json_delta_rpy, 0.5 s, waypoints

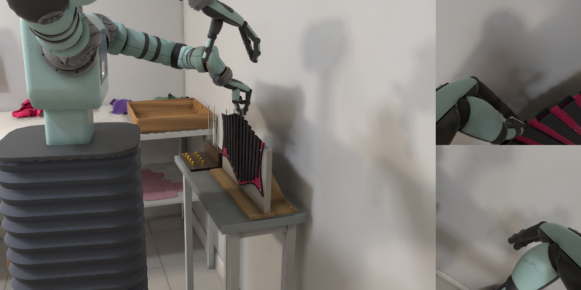R 359 -336 483, 0 0 -100, 100 0 0, 81, tips 13 -10 103, 18 89 104, 3 90 105. L 477 99 267, 9 2 -100, -96 -25 -9, 0, tips 13 -30 105, 14 -43 105, 5 -37 55. Base. Camera 201 -1249 581, 14 95 -29, 99 -15 0

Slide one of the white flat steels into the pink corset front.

{"right": {"position": {"x": 0.1, "y": 0.1, "z": 0.1}, "rotation": {"roll": -0.1, "pitch": 0.0, "yaw": 0.0}, "thumb": {"thumb_x": -0.1, "thumb_y": 0.1, "thumb_z": 0.0}}, "left": {"position": {"x": 0.5, "y": -0.1, "z": 0.2}, "rotation": {"roll": -0.1, "pitch": 0.0, "yaw": 0.0}, "grip": 0.17, "thumb": {"thumb_x": -0.1, "thumb_y": 10.2, "thumb_z": -1.1}, "index": {"index_x": -1.2, "index_y": -11.0, "index_z": -0.4}, "middle": {"middle_x": 0.0, "middle_y": 0.0, "middle_z": 4.0}}, "base": {"forward": 0.0, "left": -0.1, "turn_left": 0.0}}
